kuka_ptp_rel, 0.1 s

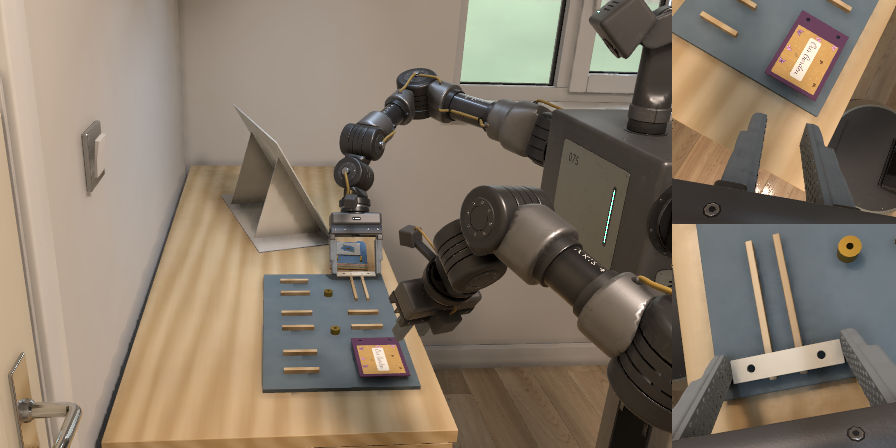R joints 103 60 -121 113 -43 17 -122, 470 -288 850, 3 53 -85, 100 -6 0, 84. L joints 87 51 -70 122 -71 10 -89, 482 179 976, 14 -55 -82, -97 -26 1, 28. Torso joints 657. Base. Camera 747 1015 1483, -16 -91 -37, -99 16 4

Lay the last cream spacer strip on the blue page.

R: GRIP(79.1)
